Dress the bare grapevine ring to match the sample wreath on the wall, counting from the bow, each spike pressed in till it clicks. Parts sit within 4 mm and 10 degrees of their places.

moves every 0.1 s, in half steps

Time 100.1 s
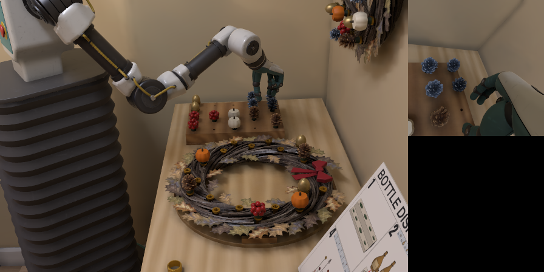C529 R543656603500600500573500568040t515519624i524574626m506574625r490540566l479539559e456630558

R471502617
R469500618
R470502611
R475508593
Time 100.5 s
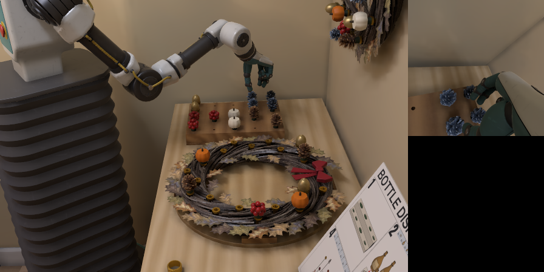C529 R538657624500600500573500568040t515519624i524574626m506574625r490540566l479539559e451628577

R481512568
R489508538
hold
hold
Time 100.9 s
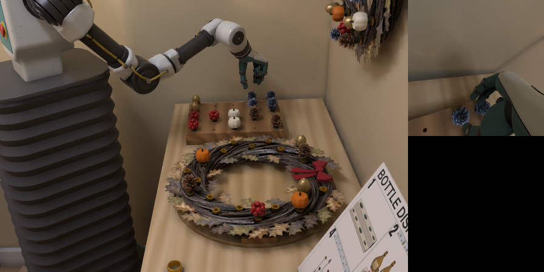C529 R536659634500600500573500568040t515519624i524574626m506574625r490540566l479539559e449626583

hold
R498518501
R498538501
R496552502
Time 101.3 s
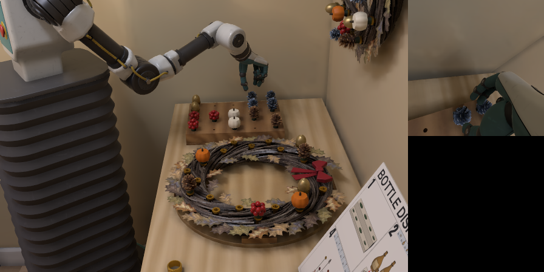C529 R536662634500600500573500568040t515519624i524574626m506574625r490540566l479539559e449626583

R498546501
R498536501
R497526499
R496512500
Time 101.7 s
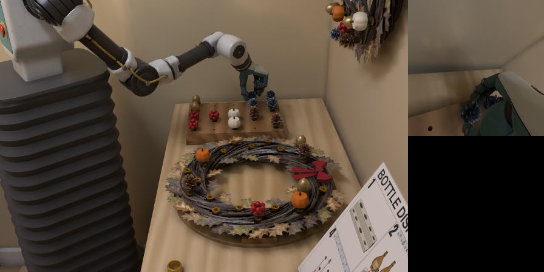C529 R536670634500600500573500568040t515519624i524574626m506574625r490540566l479539559e448627582

hold
R498498501
hold
hold
Rt500511501i500489500m500489500
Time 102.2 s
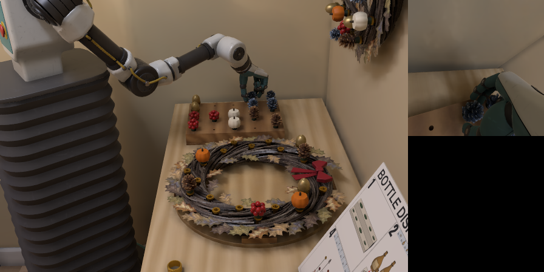C529 R536671634500600500573500568039t515520624i524574626m506574625r490540566l479539559e448627582

hold
Rt500502500i500498500m500498500
Rt500507498i499500499m500498498r500501499l500500499
Rt501514496i499497498m500496497r500500497l501500497
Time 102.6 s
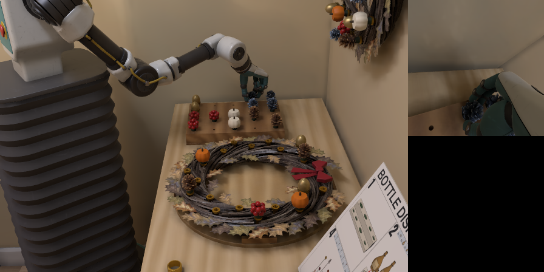C529 R536671634500600500573500568030t516524625i523568626m506570625r490540565l479539559e448627582

Rt501517495i499493498m500492497
R496478502t501515496r500500497
R496446502t501516496i499491498m500490497r500500497l501500497
R497412495t500510498i499493499m500492498
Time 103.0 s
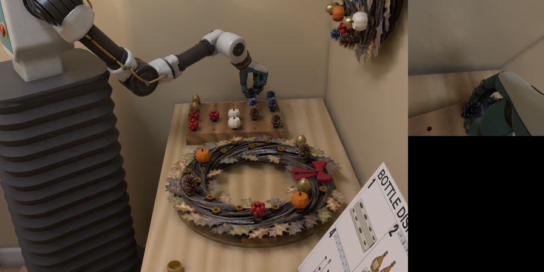C529 R536665634500600500573500568028t516526624i524567625m506569625r490540561l479539555e448627582

R499392478r500500497
R501398451t500511497i499495499m500493498r500501497l500500498
R503420417t500514497i499494499
R504454390t500516496i499494498m500492498r500501498l500501498
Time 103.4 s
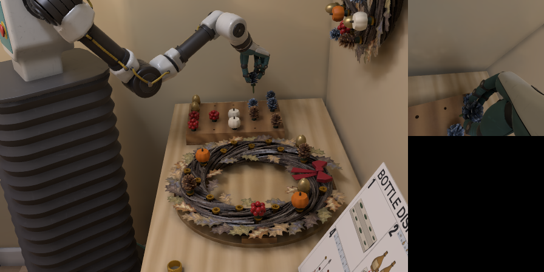C529 R537649623501600500573499568028t515525624i523567626m506568625r490541558l479539553e451627579

R505476378t501518495i499493498m500492497r500501498
R504490375m500491497l500501499
R504494377r499501499l500501499
R504494375t500512497i500495499m500494498r499501499
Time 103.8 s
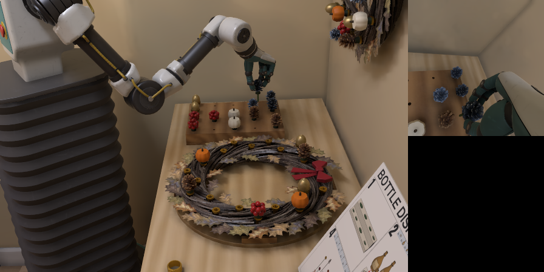C529 R538647599501600500573499568028t515525624i523567625m506569625r490541557l479541552e454631557

R504494377l500501499
R505494374r500501499
R506494376r500501499
R504498377
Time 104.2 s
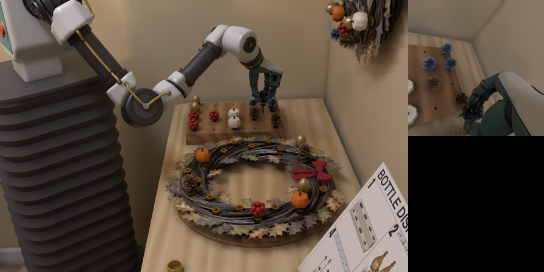C529 R540647576501600500573500568028t515525624i524567625m506569625r490542556l478541551e457628529

R504504379
R502516395
R502528424
R500530458
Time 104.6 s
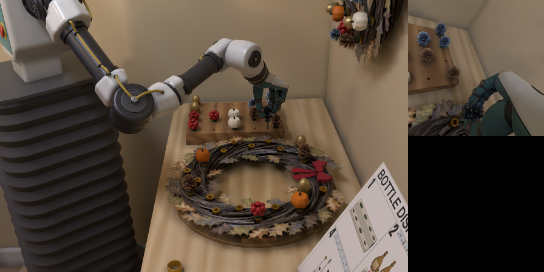C529 R541651558500600500573500568028t515525624i524567625m506569625r490543556l478541551e455616504

R501520484
R499504498
hold
hold
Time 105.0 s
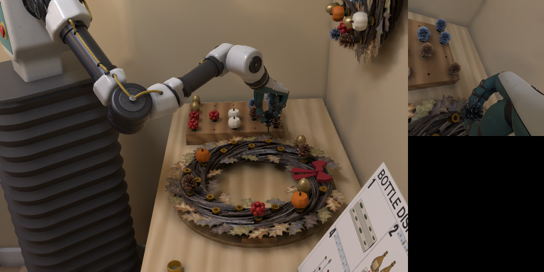C529 R541653556500600500573500568028t515525624i524567625m506569625r490543556l478541551e454615502

R498512501
R499526498
R498538501
R498538501t501512497
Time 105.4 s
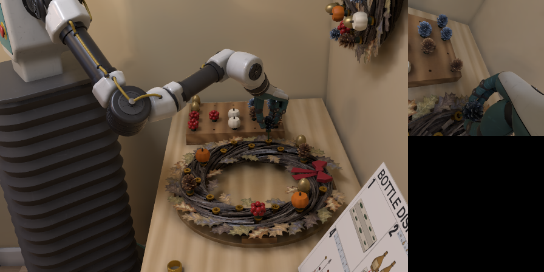C529 R541658556500600500573500568028t515525624i524567625m506569625r490543556l478541551e453618503

R499540503
R498536501
R499524503
R498508501
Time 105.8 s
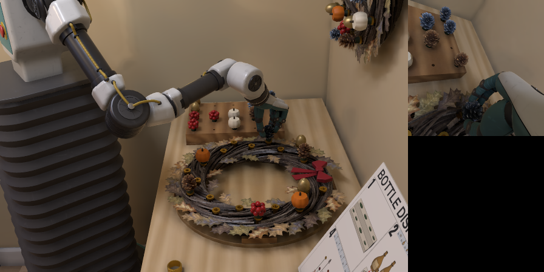C529 R541664556500600500573500568028t515525624i524567625m506569625r490543556l478541551e451621506

hold
Rt502512497m500493497
Rm500493498
hold
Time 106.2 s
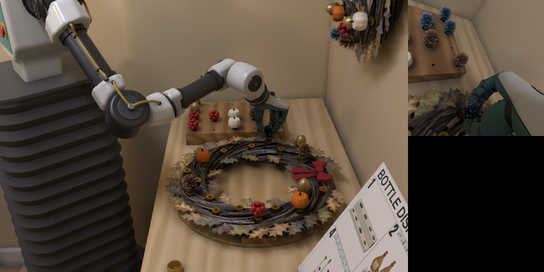C529 R541664556500600500573500568027t516526624i524567625m506569625r490543556l478541551e451621506

hold
R499498503
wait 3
R499500503t500506499i499497499m500497499
Rt499500500i500499500m500499500
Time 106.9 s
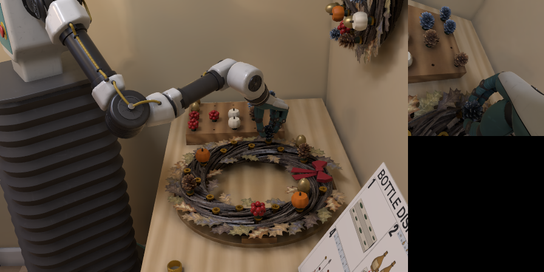C529 R541664556500600500573500568028t516525624i524567625m506569625r490543556l478541551e451621507

R499496503t500498500i500502500m500502500
R497488503t500496500i500505500m500504500
Ri500504500m500504500
hold
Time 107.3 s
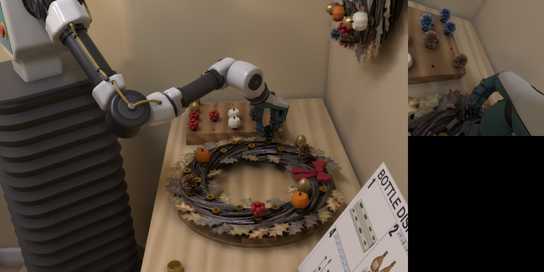C529 R541663557500600500573500568035t516522624i524571626m506572625r490543556l478541551e452621506

Ri500502500m500501500r500500503l500500503
Rr500499503l500499503
Rt499500500r500498507l501498506
Rt499510500i499494500m500492500r500498508l501498507
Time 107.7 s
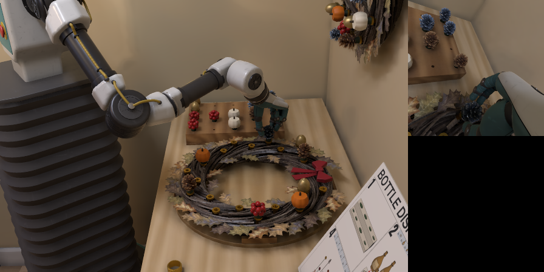C529 R541663557500600500573500568037t516521624i524573626m506573625r490541559l478540554e452621506

Ri499494500m500490500
Rt500504500i500494500m500495500
Rt500498500i500497500m500500499
Rt501514496i499494498m500492496r500500499l500500499
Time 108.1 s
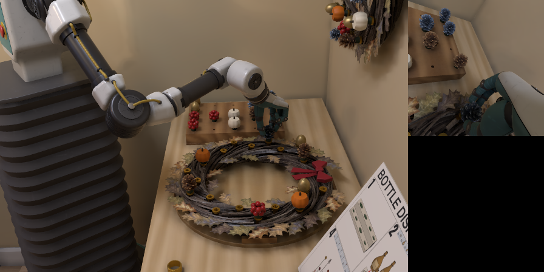C529 R541663557500600500573500568030t515524625i524567626m506569626r490540566l479539560e452621506

Rt503528491i498489497m499486495r500500497l500500497
Rt503533488i498487496m499484494l501500497
Rt502526492i499489497m500487496r500500497
R499502503r500500497l501501497
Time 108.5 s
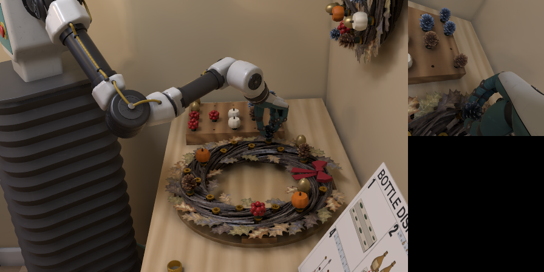C529 R541663557500600500573500568026t515527624i524567625m506568625r490540563l479539557e452621506

R499510503
R499518503r500500497
R498522501t502528490i498487496m499485494r500501497l500500498
R498524501t503532488i498486496m499484494l500500498
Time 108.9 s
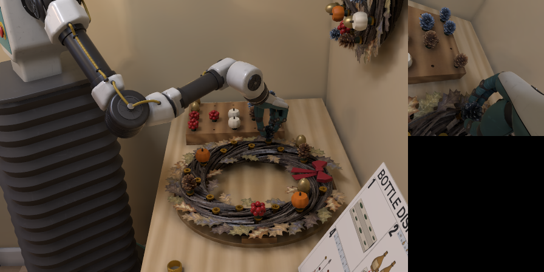C529 R541664557501600500573499568026t515526624i524566625m506568625r490540559l479540554e452622507

Rt504535486i497484495m499482493r500501497l500500498
R498516501l500501498
R498502501r500501498
R499494503
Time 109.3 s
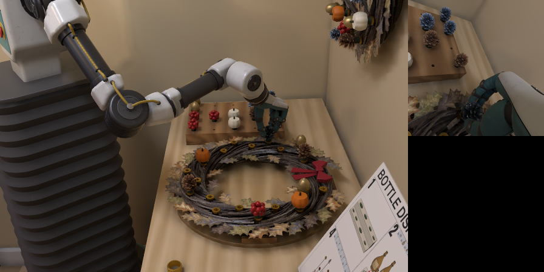C529 R541664557501600500573500568025t515527624i524566625m506568625r490541557l479541552e452622507

R499488503
R499486503i498484494r499502499l500501499
hold
hold
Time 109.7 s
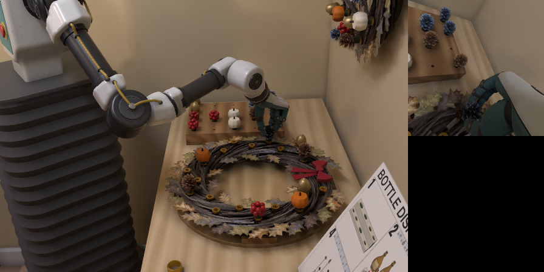C529 R541663556500600500573500568025t515527624i524566625m506568626r490543556l478542551e452621506

hold
hold
hold
R499496503t503526491i498488496m500486494
R498498501t501509498i499496499m500495499
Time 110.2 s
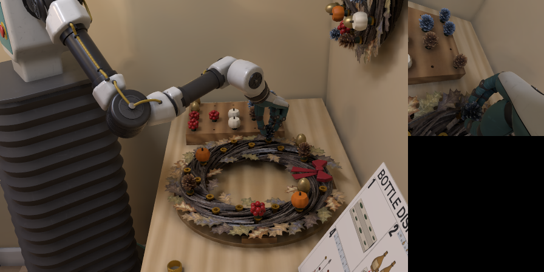C529 R541663557500600500573500568025t515527624i525566625m506568626r490543555l478542550e452621506

Rt500499500i500501500m500501500
R499494503t500497500i500503500m500503500
R500470509t500495500i500505500m500505500
R500448520500502500500t500492500i499507500m500507499r500498504l500498504
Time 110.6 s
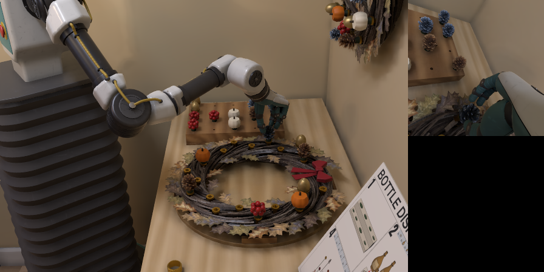C529 R542660558501600500573500568033t515523624i525570625m506572626r490543556l478542550e452621507

R506454555500504500500t500495500i499505500m500503499l500499503
R512476593500506500500r500498507l501498506
R515494623500508500500t500501500m500499500l501499502
R518498628500508500500r500500502l501498503
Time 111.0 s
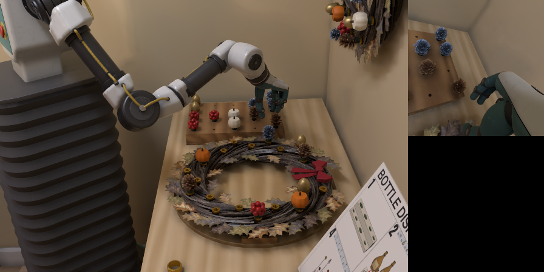C529 R544656574500600500576499565040t515519624i524574625m506574625r490541562l478540556e455627523

R517498627498508501500r500500502l501499503
R515498623498506501500r500500502
R515498623499506498500
R515498623499506498500r500500502l500500501
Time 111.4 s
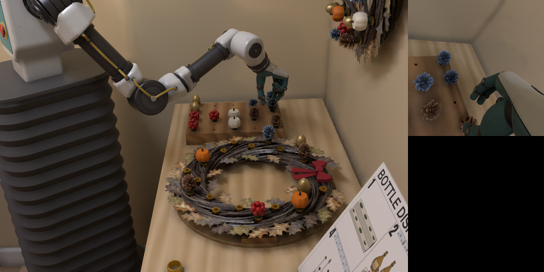C529 R547656598500600500579500562039t515520624i524574625m506574625r490541564l479539559e457630552

R516498625499508498500
R516498625499508498500
R514500621499508498500r500499501
R514500615501508497500
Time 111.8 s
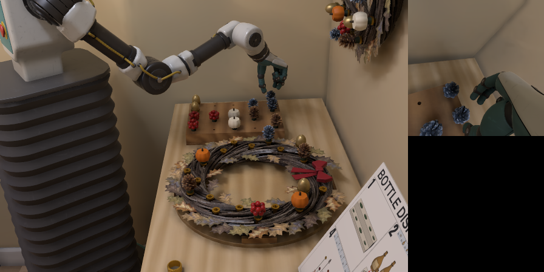C529 R550657621500600500582501558039t515520624i524574625m506574625r490540566l479538559e459624574

R511504599502508499500
R508510574502506499500
R505508540
R500502515499502498500
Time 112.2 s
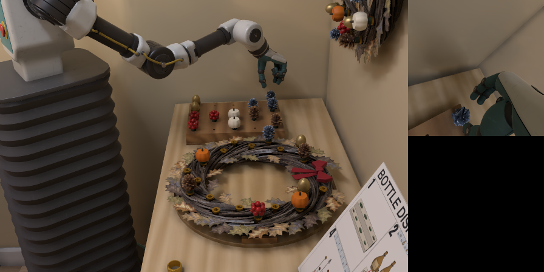C529 R552659633500600500583500555039t515520624i524574625m506574625r490540566l479538559e461616585

hold
hold
hold
hold
R498518501
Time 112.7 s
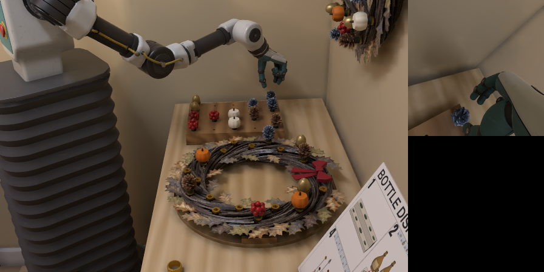C529 R552659633500600500584500555039t515520624i524574625m506574625r490540566l479538559e461616586

R497536499
R497550499
R497544499
R497536499
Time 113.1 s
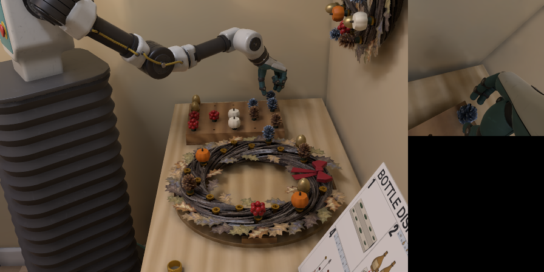C529 R552667633500600500584500555039t515520624i524574625m506574625r490540566l479538559e461616585

R497524499
R498512501
hold
R498496501
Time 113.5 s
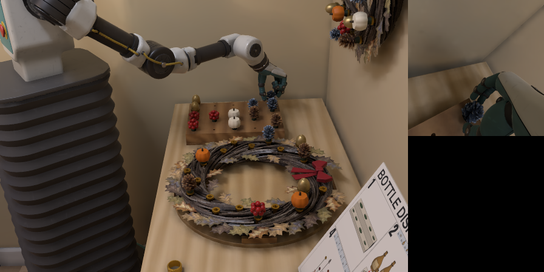C529 R552671633500600500584500555039t515520624i524574625m506574625r490540566l479538559e461616585

hold
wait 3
R496496500
hold
hold
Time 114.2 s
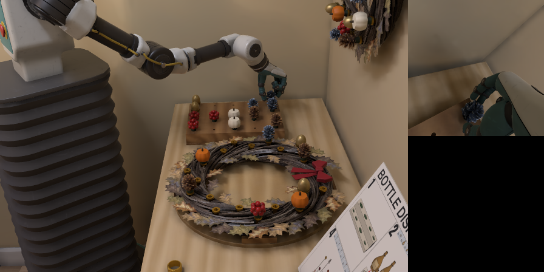C529 R552671633500600500584500555039t515520624i524574625m506574625r490540566l479538559e461616585

R498494501
hold
hold
Rt500511500i500489500m500488500
Rt501504500i500498500m500498500r500500499l500501500
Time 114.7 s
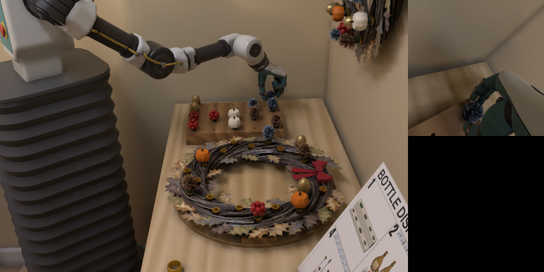C529 R552671633500600500584500555031t515524625i524569626m506569626r490540566l479538559e461616585

Rt500504500i500497500m500497500r500501500
Rt501504499i500499500m500498499
Rt501511498i499494499m500493499r500500498l501500499
Rt501517496i499491498m500491497r500500497l501500497
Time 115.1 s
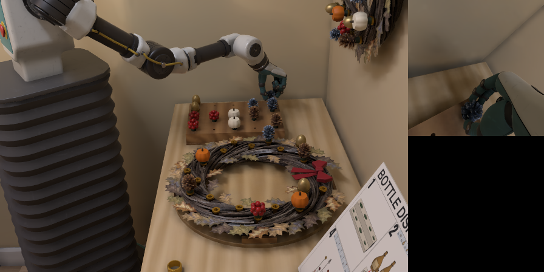C529 R552671633500600500584500555029t515525624i524569626m506569626r490540565l479539559e461616585

R496478500t501517495i499491497m500491497
R496446500t501518495i499491498m500491497r500500497
R497408499502504499500r500500497l501500498
R498384496500508500500l501501498
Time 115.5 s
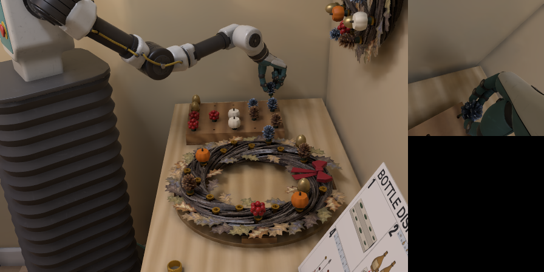C529 R552660633501600500584499554027t515526624i524568625m506568625r490540562l479539555e460617585

R500384476500512500500r500500497l500500498
R502396446500514500500l500500498
R505426412500514500500r500501497l500500498
R509456390501516502500
